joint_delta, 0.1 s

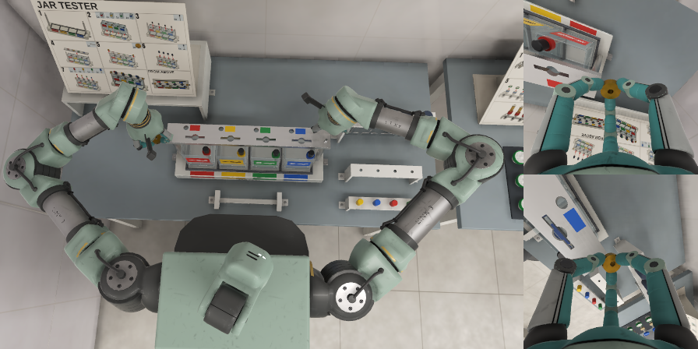R joints 104 48 -108 118 -124 88 -76, 492 -228 262, 23 1 -97, 49 -86 11, 20, tips 0 -18 146, 15 8 145, -16 11 146. L joints 73 52 -65 118 -143 132 153, 431 262 257, 0 0 -100, -75 66 0, 23, tips 0 18 146, 17 -11 145, -17 -11 146. Torso joints 421. Base. Camera 80 -44 1283, 24 0 -97, 3 -100 0

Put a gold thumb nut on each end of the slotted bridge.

R540525511584513544531485t500514493i486493492m516486489 L549442493461493548541485t500484492i484510491m518511490 B500500500
